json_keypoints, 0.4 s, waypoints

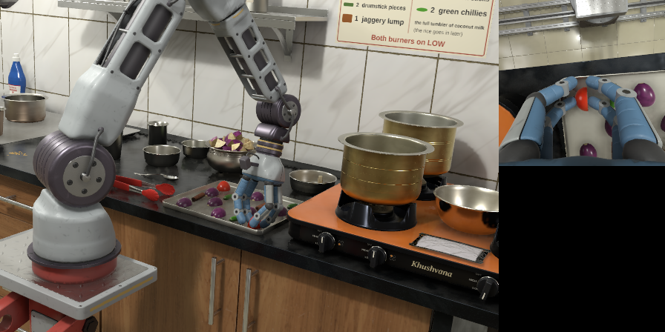R 646 -196 24, -28 2 -96, 8 100 -1, 12, tips 18 -14 147, 18 14 147, -18 17 146, -18 -17 147. Camera -476 -845 509, 83 49 -27, 53 -85 6
{"arm": {"points": [679.7, -198.3, 139.6, 644.9, -212.1, 24.5, 647.6, -180.2, 24.3], "thumb": [18.4, -14.0, 146.7], "index": [18.4, 14.1, 146.8], "middle": [-18.4, 16.6, 146.4], "ring": [-18.4, -17.1, 146.6]}}

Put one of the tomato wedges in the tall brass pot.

{"arm": {"points": [678.8, -197.5, 147.9, 643.7, -205.0, 32.9, 645.4, -185.0, 32.8], "thumb": [18.4, -6.5, 143.8], "index": [18.4, 3.3, 142.8], "middle": [-18.4, 7.1, 142.4], "ring": [-18.4, -6.8, 142.6]}}
